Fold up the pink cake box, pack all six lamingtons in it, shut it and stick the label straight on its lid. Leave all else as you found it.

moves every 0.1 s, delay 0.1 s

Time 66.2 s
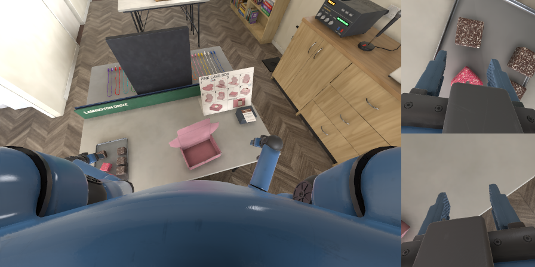C563 R590698332509593536597500476061e550652239 L335710312479590539589500546063e420648259 E500563

hold
hold
L496506509
L491513518500499500500
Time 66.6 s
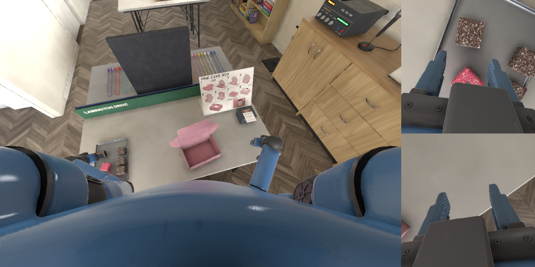C563 R590698332509593536597500476061e550652239 L335710313479590539589500546063e420648259 E500563

L489517521
L489519519
L492520515
L495520510
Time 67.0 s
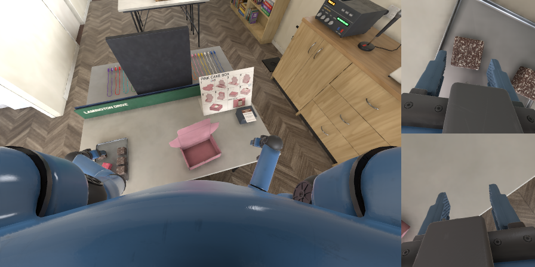C563 R590698332509593536597500476061e551652239 L331717321479590539588500547063e412644264 E500563

L497517506
L498512504
L498505503
L500501501
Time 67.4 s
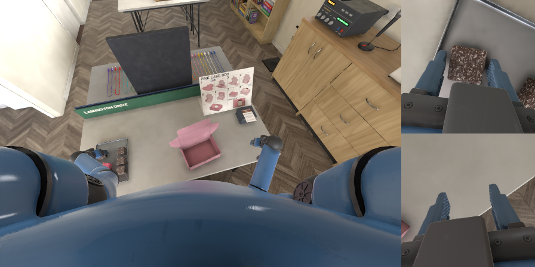C563 R590698332509593536597500476061e550652239 L329725324479590539588500547063e406640268 E500563

L500500500
L500500499500499500482
hold
hold
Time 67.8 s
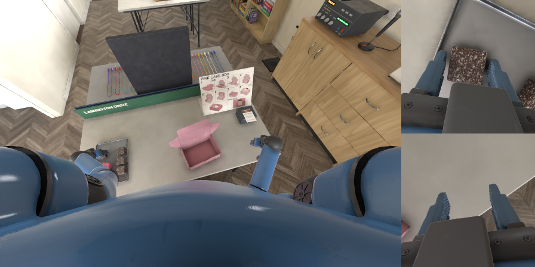C563 R590698332509593536597500476061e551652239 L329725324479590539588500548063e406640268 E500563

hold
hold
hold
L500499500
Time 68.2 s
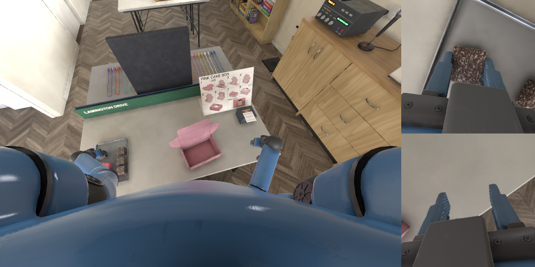C563 R590698332509593536597500476061e550652239 L328725324479590538588500548045e406640268 E500563

L500493500
L500485500
L501474500
L501469500
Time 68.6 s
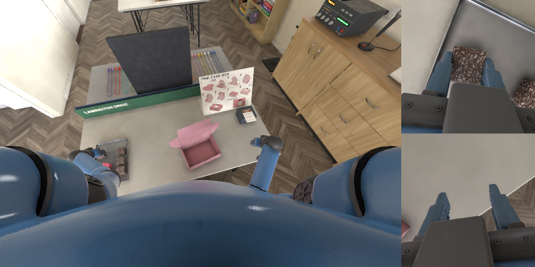C563 R590698332509593536597500476061e551652239 L329721324479590538588500548045e408641268 E500563

L500478500
hold
hold
hold
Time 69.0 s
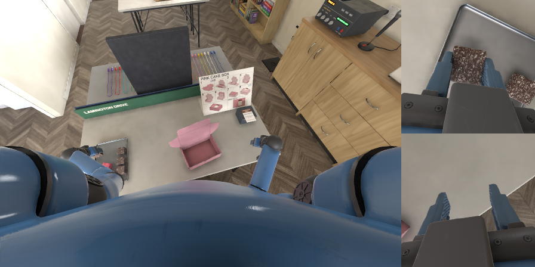C563 R590698332509593536597500476061e550652239 L329713324479590538588500548045e410643266 E500563

hold
hold
L514485499499501500500
L529473499498501499500
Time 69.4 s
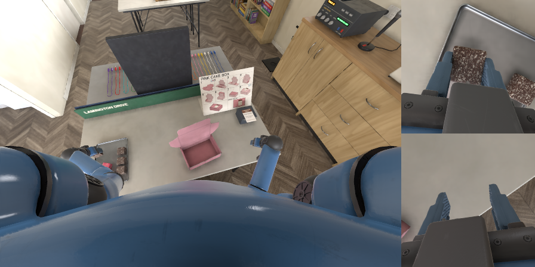C563 R590698332509593536597500476061e551652239 L329713324479590538588500548045e410643266 E500563

L542479497497500498500
L551490497496500498500
L556497497496501498500
L555499498496501497500
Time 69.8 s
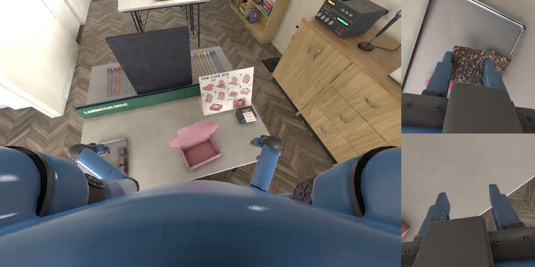C563 R590698332509593536597500476061e550652239 L348705323481592534588501547045e424649261 E500563

L554499498496501497500
L555498498496501497500
L555498498496501497500
L555498498496501498500
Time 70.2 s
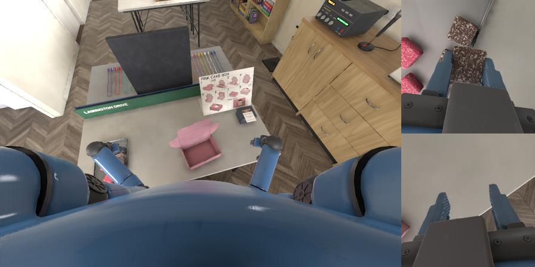C563 R590698332509593536597500476061e551652239 L373704322485595528589500546045e440652253 E500563

L555498497497501498500
L554498496
L554498496499501499500
L554498496
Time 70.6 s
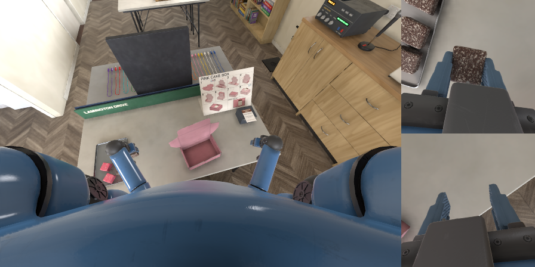C563 R590698332509593536597500476061e550652239 L394703321487596525589501545045e450652243 E500563

L554498495
L553498495501501499500
L553498495502501500500
L553498494503501501500
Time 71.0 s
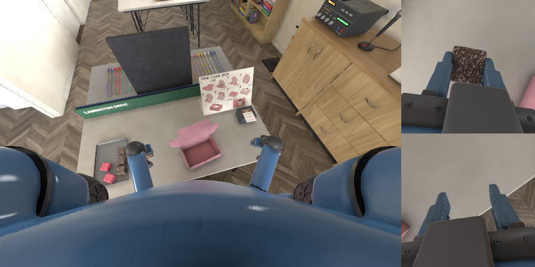C563 R590698332509593536597500476061e550652239 L421702319487596525590501544045e453650230 E500563

L553498492503501501500
L553497492504501501500
L553498494504501501500
L553499497504501501500
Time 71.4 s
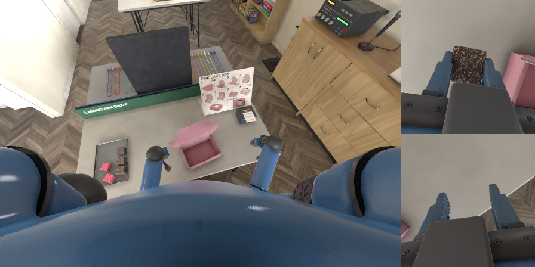C563 R590698332509593536597500476061e550652239 L441701315485594529590501543045e444648219 E500563

L553500505504501501500
L552501515504500501500
L551501522504500501500
L549501526504500501500
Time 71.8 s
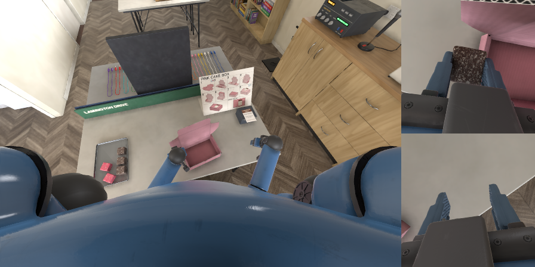C563 R590698332509593536597500476061e551652239 L467701319482592536590501543045e435649227 E500563

L547502528
L546504529502501500500
L542510528
L536520525
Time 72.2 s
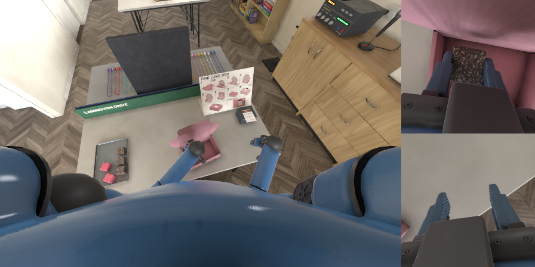C563 R590698332509593536597500476061e550652239 L485702329481590539590501543045e445652245 E500563

L524532517
L511540508
L503536502
L500526500
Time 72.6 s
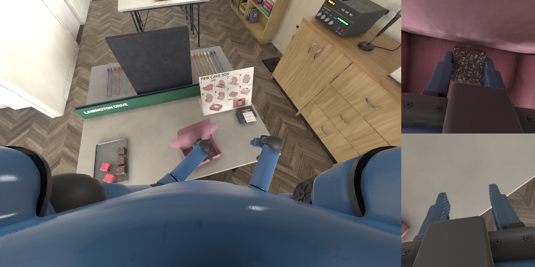C563 R590698332509593536597500476061e550652239 L496717337481590540591501542045e454652255 E500563

L499518499
L499513499500500500509
L500507500
hold
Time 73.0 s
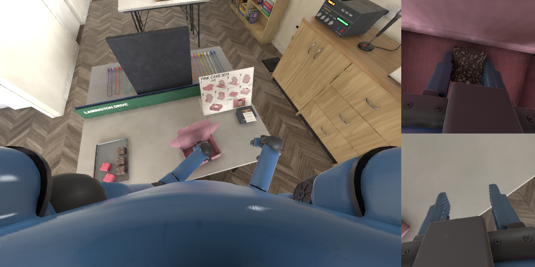C563 R590698332509593536597500476061e551652239 L496724337481590540591501542045e455651257 E500563

hold
hold
hold
L500478499
L498456498
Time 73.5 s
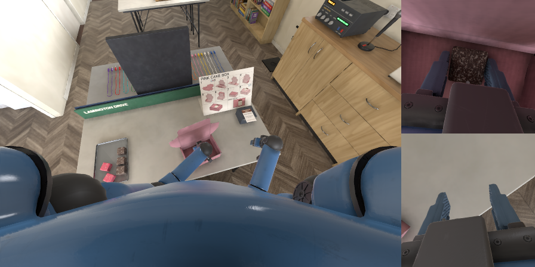C563 R590698332509593536597500476061e550652239 L496725337481590540591500542054e455651257 E500563

L491452493
L482458487500500500503
L470472479
L461486474499500500504
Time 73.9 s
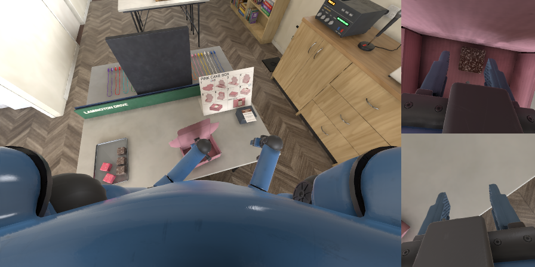C563 R590698332509593536597500476061e550652239 L494708335481590540591500542054e450652251 E500563

L456494472498500499500
L455497473497499499500
L455498474496500499500
L454499476496500499503
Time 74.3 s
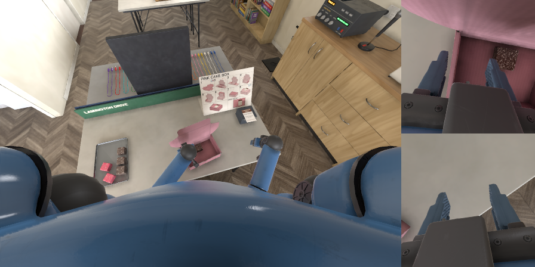C563 R590698332509593536597500476061e551652239 L477702324483591538591500542058e438651236 E500563

L453500482496500498500
L451501489495502498500
L450502497495503499500
L450503505495503499500
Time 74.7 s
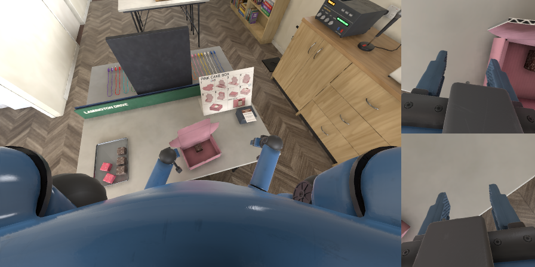C563 R590698332509593537597500476061e551652239 L456702315486594532591499542061e438648220 E500563

L450505509495504499500
L449505510496504499500
L449505509497504499500
L449505508498505500500
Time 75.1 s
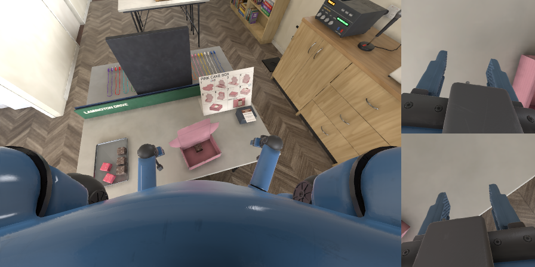C563 R590698332509593536597500476061e550652239 L434703317490596526593500536061e451649224 E500563

L448505506499505501500
L448504506500505501500
L448504505502505501500
L448504504503505502500
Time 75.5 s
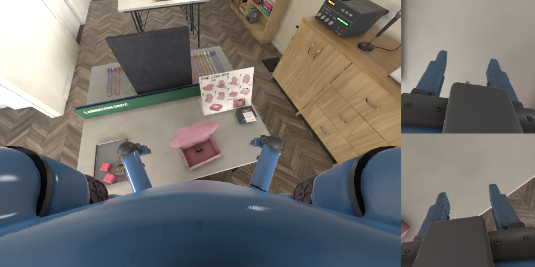C563 R590698332509593536597500476061e550652239 L411706320493597524596499529061e453651237 E500563

L448505502505505503500
L448504501507505503500
L448504500508504502500
L449504500508504502500
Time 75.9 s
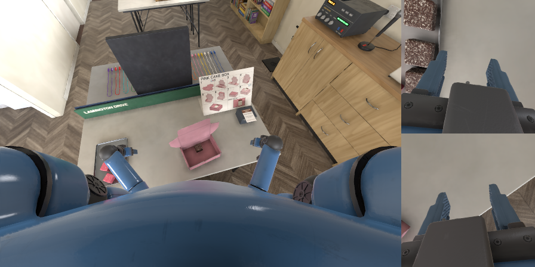C563 R590698332509593536597500476061e550652239 L385708321493594533598500520061e447652247 E500563

L454503500507504502500
L463502501505504501500
L480501501503502501500
L494500500
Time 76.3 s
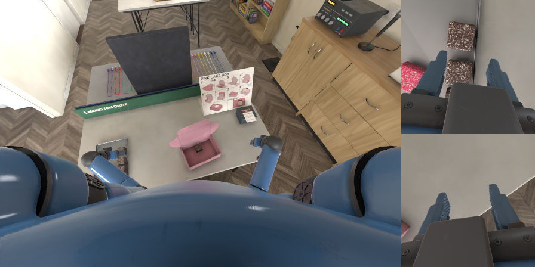C563 R590698332509593536597500476061e551652239 L365710321494590543599500514061e437652254 E500563

hold
L501499500
hold
hold
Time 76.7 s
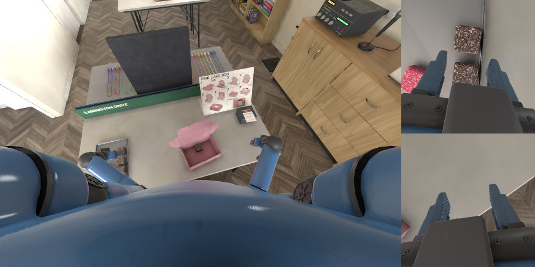C563 R590698332509593536597500476061e550652239 L364710321494590544599500514061e436651254 E500563

L498511511500498500500
L497521521500496500500
L497526522
L497527518500498500500
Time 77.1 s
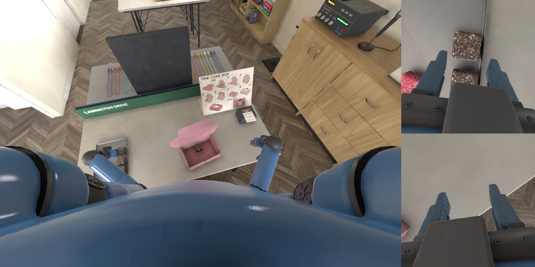C563 R590698332509593536597500476061e550652239 L363713324493590544599500516061e433651256 E500563

L497523512
L498516507
L500508503
hold
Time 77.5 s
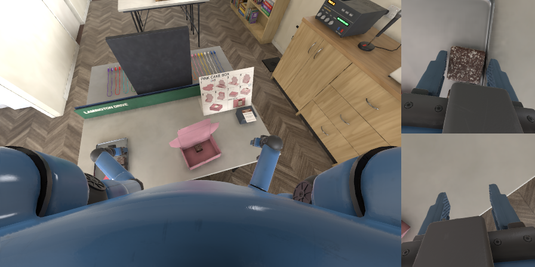C563 R590698332509593536597500476061e551652239 L362724331492590543598500519061e429650260 E500563

hold
L500500500500500500484
hold
hold
hold
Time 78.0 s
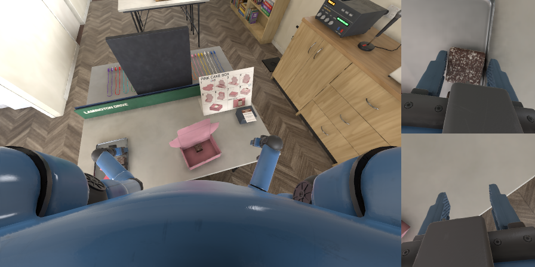C563 R590698332509593536597500476061e550652239 L362725332492590543598500519061e428649261 E500563

hold
hold
L500498500
L500493500
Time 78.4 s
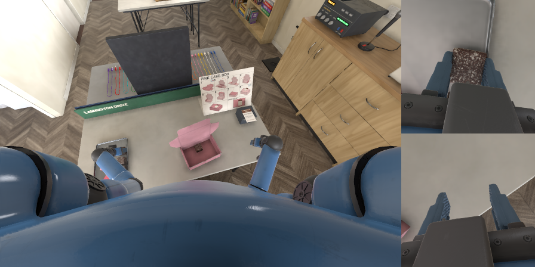C563 R590698332509593536597500476061e550652239 L362725332492590544598500519046e428649261 E500563

L500486500
L500474500
L500468500
L501479499
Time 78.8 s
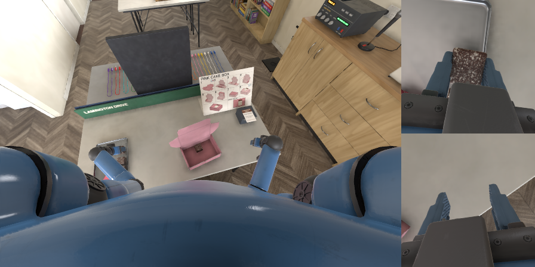C563 R590698332509593536597500476061e551652239 L362719332492590544598500519046e430650260 E500563

L501493500
hold
hold
hold
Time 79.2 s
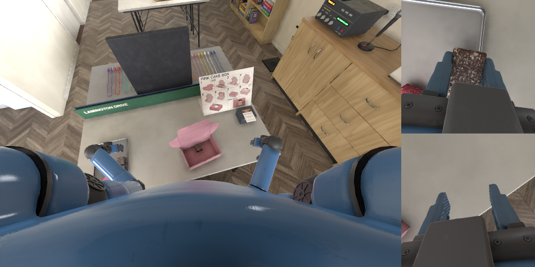C563 R590698332509593536597500476061e550652239 L362713332492590543598500519046e431650259 E500563

hold
L512485498499499500500
L525473497497498500500
L538479496497498499500
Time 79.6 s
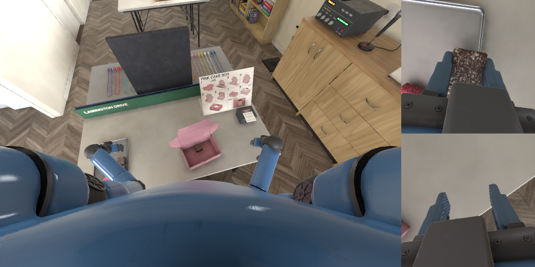C563 R590698332509593536597500476061e551652239 L363712332492590543598500519046e433651258 E500563

L547490494497497499500
L551496493496497499500
L551498493496497499500
L550498493497496499500
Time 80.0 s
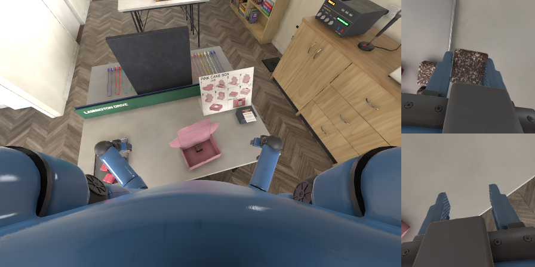C563 R590698332509593536597500476061e550652239 L383705329490592537597501523046e444652250 E500563

L549498492498496499500
L549497492499497499500
L550497492499497499500
L550497490499496499500
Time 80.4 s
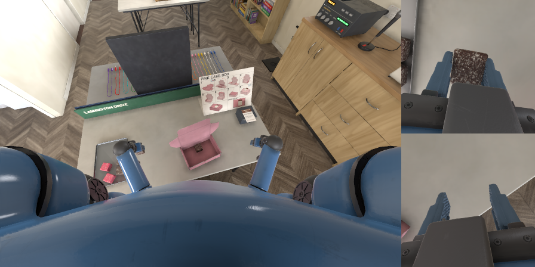C563 R590698332509593536597500476061e550652239 L405703326489594533596501529046e453652237 E500563

L549497490500496499500
L548497489502497500500
L548497488502497500500
L548497488502496500500
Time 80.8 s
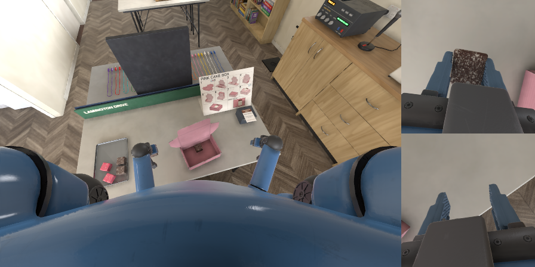C563 R590698332509593536597500476061e550652239 L427702321487594533594501535046e452649224 E500563

L548497488503496500500
L548498489503497501500
L548499492503497501500
L549500501503498500500
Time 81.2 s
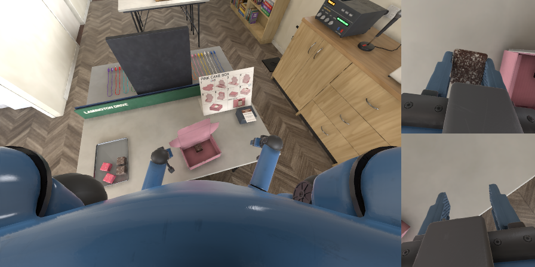C563 R590698332509593536597500476061e550652239 L448701316483592536592501540046e439647217 E500563

L548501512502499500500
L545503522502499500500
L542506529
L535516528500500500500
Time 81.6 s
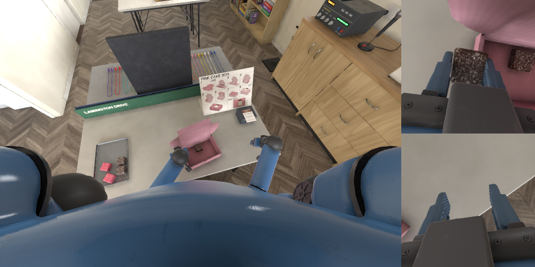C563 R590698332509593536597500476061e551652239 L469701320481590539590500543046e435650231 E500563

L528527524
L517535514
L507538505
L501531501
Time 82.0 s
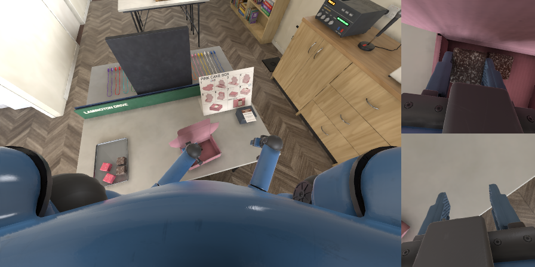C563 R590698332509593536597500476061e550652239 L481710329481590539590501543046e443652244 E500563

L499521500
L500515500
L500512500500501500508
L500507499
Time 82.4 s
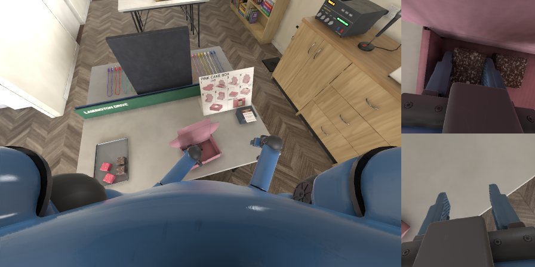C563 R590698332509593536597500476061e551652239 L482723330481590539590500543046e445652246 E500563

hold
hold
hold
hold
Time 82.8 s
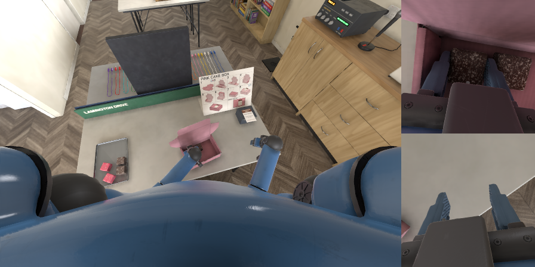C563 R590698332509593536597500476061e550652239 L482725330481590540591500542054e445652246 E500563

hold
hold
L500478500
L498457499
L493452494
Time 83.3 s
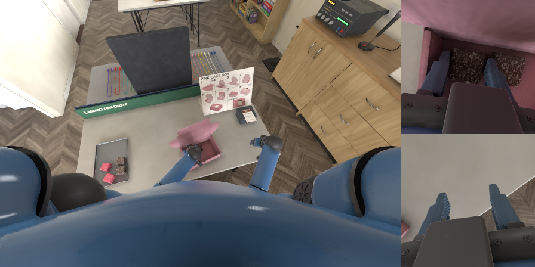C563 R590698332509593536597500476061e550652239 L482718330481590540591500542054e444652245 E500563

L485458487500499500504
L475471479
L466484473498500499507
L459493472496500498500
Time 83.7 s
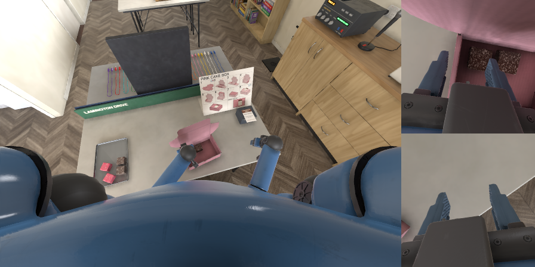C563 R590698332509593536597500476061e550652239 L475704324481590539590500543058e439651237 E500563

L456497475494500498500
L454500482493501497500
L453501489492502497500
L452503495491503497500
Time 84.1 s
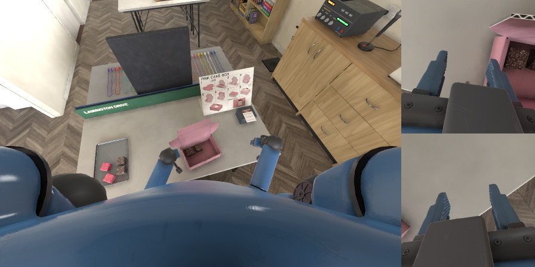C563 R590698332509593537597500476061e551652239 L454702314487594530591500541061e437648221 E500563

L451504499491503497500
L451505501491503497500
L451505501492503497500
L450504501493504498500
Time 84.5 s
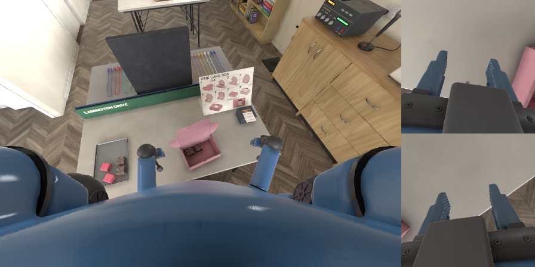C563 R590698332509593536597500476061e550652239 L435704313493598519593500537061e450649222 E500563

L449504500493504499500
L450505498495504500500
L450505496498504500500
L450504494500504501500
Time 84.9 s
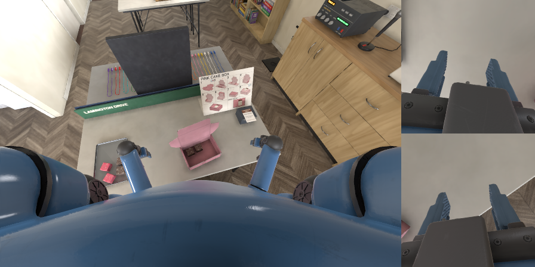C563 R590698332509593536597500476061e550652239 L413706312497599511595500532061e453651236 E500563

L449504493503504502500
L451505492507504503500
L453505490511504504500
L457503488514504505500
